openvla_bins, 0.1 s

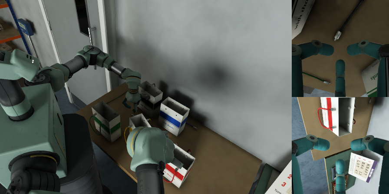R 70 200 648, 28 38 88, 88 -46 -9, 40, tips 0 -28 133, 24 14 133, -24 14 133. L -82 74 1181, -6 74 67, 34 65 -68, 26, tips 0 21 133, 18 -11 132, -18 -11 132. Base. Camera 1801, 6 -73 -68

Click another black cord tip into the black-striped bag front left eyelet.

128 128 128 128 128 128 72 128 128 128 128 128 128 128 128 128 128 129 129 128 128 128 46 128 128 128 128 128 128 128 128 128 128 128 128
